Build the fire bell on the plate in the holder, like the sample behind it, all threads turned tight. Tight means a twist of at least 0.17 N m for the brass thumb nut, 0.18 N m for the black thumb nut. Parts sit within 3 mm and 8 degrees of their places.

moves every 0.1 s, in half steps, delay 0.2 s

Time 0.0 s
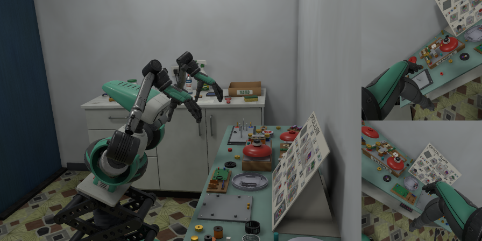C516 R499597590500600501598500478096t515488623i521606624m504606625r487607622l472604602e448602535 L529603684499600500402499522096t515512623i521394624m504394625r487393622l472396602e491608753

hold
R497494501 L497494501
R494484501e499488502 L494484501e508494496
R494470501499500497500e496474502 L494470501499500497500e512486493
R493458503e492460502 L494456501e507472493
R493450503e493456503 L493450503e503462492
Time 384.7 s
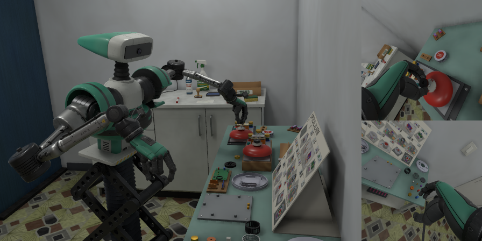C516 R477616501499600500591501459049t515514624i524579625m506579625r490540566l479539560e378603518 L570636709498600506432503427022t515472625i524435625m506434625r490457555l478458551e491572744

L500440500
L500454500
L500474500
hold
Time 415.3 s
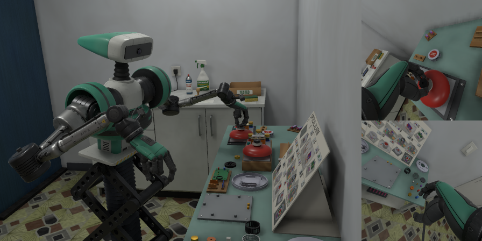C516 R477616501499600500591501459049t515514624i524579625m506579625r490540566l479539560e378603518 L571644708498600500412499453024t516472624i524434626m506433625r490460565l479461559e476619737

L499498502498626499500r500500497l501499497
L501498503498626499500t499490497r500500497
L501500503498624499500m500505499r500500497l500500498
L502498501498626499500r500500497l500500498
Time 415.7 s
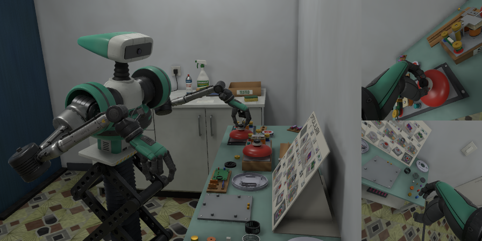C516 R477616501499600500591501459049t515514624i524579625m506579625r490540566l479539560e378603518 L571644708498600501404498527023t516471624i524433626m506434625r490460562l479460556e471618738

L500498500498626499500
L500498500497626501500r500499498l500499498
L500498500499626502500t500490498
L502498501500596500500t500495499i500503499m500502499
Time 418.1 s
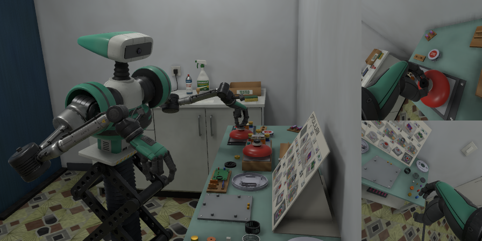C516 R477616501499600500591501459049t515514624i524579625m506579625r490540566l479539560e378603518 L571644708498600500412499453023t516473624i524434625m507435625r490460565l478461559e475617738

L499500502498626499500r500500497l501499497
L499500502498624499500
L499500502498624499500m500505499r500499497l500500498
L499500502498626499500
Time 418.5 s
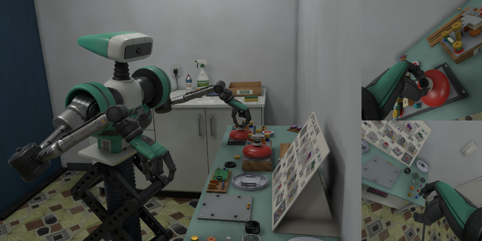C516 R477616501499600500591501459049t515514624i524579625m506579625r490540566l479539560e378603518 L571644708499600501407498537022t515471624i524434626m506435624r490460561l479460555e472615740

L500500500497628501500r500499497l500500498
L500500500499628502500
L500500500500626500500
L501498503500594500500r500499499l500499499
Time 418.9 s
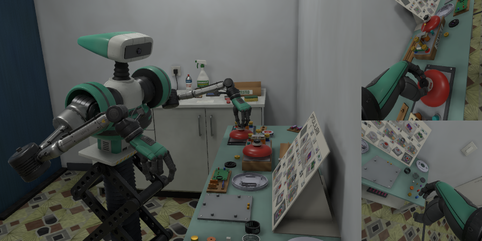C516 R477616501499600500591500459049t515514624i524579625m506579625r490540566l479539560e378603518 L571644708500600501458499591022t514471624i524435626m506435625r490459558l479460553e483609740

L501498503500546500500
hold
Lr499499499l500499499
Lt501490498
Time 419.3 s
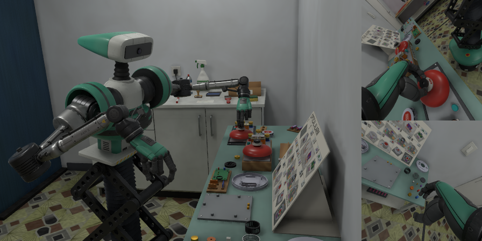C516 R477616501499600500591501459049t515514624i524579625m506579625r490540566l479539560e378603518 L571644709500600501522500598022t514472624i524435626m506436625r490458557l478459552e498596739

L499500502500500500500t501495499i500504499m500502499r500499500
L499500502500502500500t500501500i500499500m500501500r501501501l500501501
L500500500500474500500t500501500m500499500e478516507
L500500500502426501500t500502500i500498500m500498500
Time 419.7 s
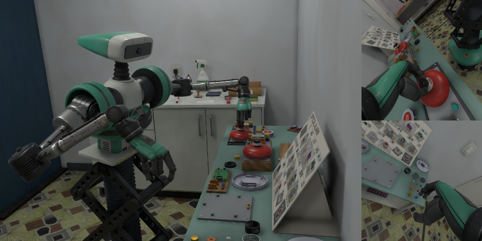C516 R477616501499600500591501459049t515514624i524579625m506579625r490540566l479539560e378603518 L571644709500600500522500597022t514472624i524435626m506435625r490458556l478458551e498596739

L497500501500388500500t500502500i500498500m500497500
L496498502501376498500t501503500i500497500m500497500
L499498502501374498500i500497500m500497500e404552503
L500498500501376498500t500501500
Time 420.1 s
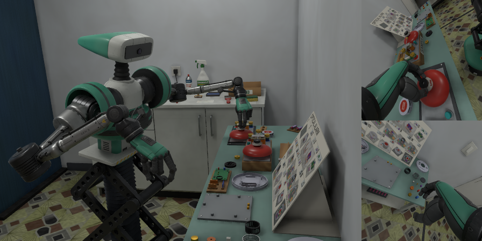C516 R477616501499600500591501459049t515514624i524579625m506579625r490540566l479539560e378603518 L571645709499600501480499598027t513475624i524433626m506433625r491459557l478459552e488605740

L501498498498378499500i500498500r500501502l501500502
L499498497498380499500t501500500m500499500l501501504
L499500497498380499500t501501500r499501505l500501503
L499500497500378500500l501502503
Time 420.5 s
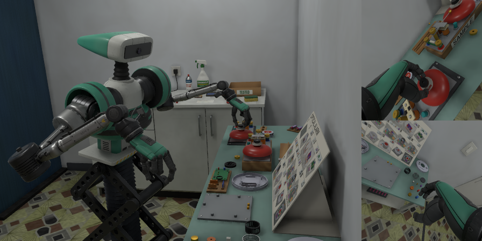C516 R477616501499600500591501459049t515514624i524579625m506579625r490540566l479539560e378603518 L571644709499600501412498548032t514477624i524430626m506430625r491459557l478459552e472614740

L501500498500376500500t501496501i500506500m500505500r500500506l501501505
L504500498502374501500r500500505e585480494
L503500499503398499500i500507500m500505500
L501498503504444501500t500494500i500501500
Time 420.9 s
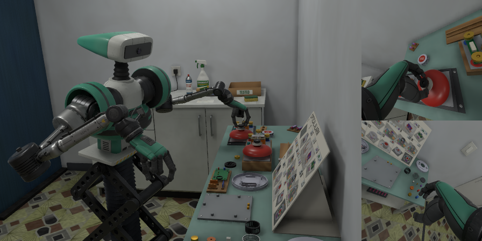C516 R477616501499600500591500459049t515514624i524579625m506579625r490540566l479539560e378603518 L570644708499600499406499466032t515477624i524430626m506430625r490460563l479461557e474616739

L499500502502506501500t500495498i499503499
L497500501501568503500t501490497i499504498m500503498r500499498l500500498
L499500502501608503500t501486496i499507498m500505498r500500497e421518510
L498500503500624500500r500500497l501500497
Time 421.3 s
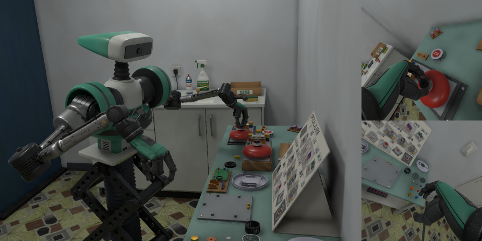C516 R477616501499600500591501459049t515514624i524579625m506579625r490540566l479539560e378603518 L571644708500600500428500431024t515473625i524435626m506434626r490460566l479461560e483613738

L498500503500624500500m500505498r500500497
L501498503500622500500r500500497l501499497
L501500503498622499500i499508498m500506498r500500497
L501500503498622499500
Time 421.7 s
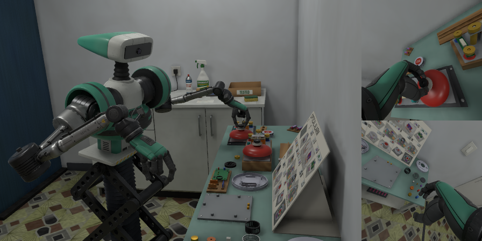C516 R477616501499600500591500459049t515514624i524579625m506579625r490540566l479539560e378603518 L570644708498600501400498503022t516471624i524434626m506434625r490460563l479461557e470615740

L502498501498624499500t499488497r500500497l500500498
L502498501499626502500
L502500501499626502500
L501500498499626502500r500499498l500499498e606414492
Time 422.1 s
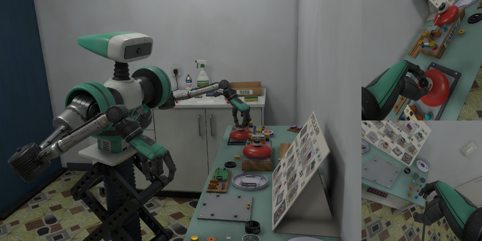C516 R477616501499600500591500459049t515514624i524579625m506579625r490540566l479539560e378603518 L571644709500600501445499583022t516472624i524435626m506434625r490460559l479460554e482609741

L500498500497606501500t500493498i499504499m500503499r500499499l500500499
L501496503497562501500t500499500i500499500m500499500r500500501l500500501
L500498500500500500500t501500500i500498500
L498500499502438501500t500501500i500498500m500498500
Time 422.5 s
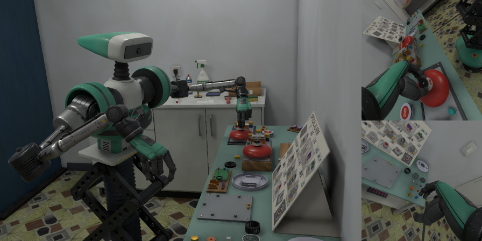C516 R477616501499600500591501459049t515514624i524579625m506579625r490540566l479539560e378603518 L571644709500600500520500598023t515473624i524435625m506435625r491459557l479460552e498594739

L497500501500394500500t499501500i500498500m500498500e412580513
L498498503500376500500t500502500i500497500m500497500
L498496503500374500500t500503500i500496500m500496500
L500498500501376498500m500497500
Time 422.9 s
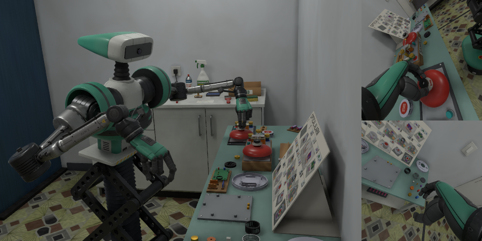C516 R477616501499600500591501459049t515514624i524579625m506579625r490540566l479539560e378603518 L571645709499600501473499596027t516474625i524432626m506432625r491460559l479460554e484607741

L499498497501378498500m500499500r500500502l500500502
L499498497498380499500
L499498497498380499500t499501500
L499500497500378500500r500500502l500500502
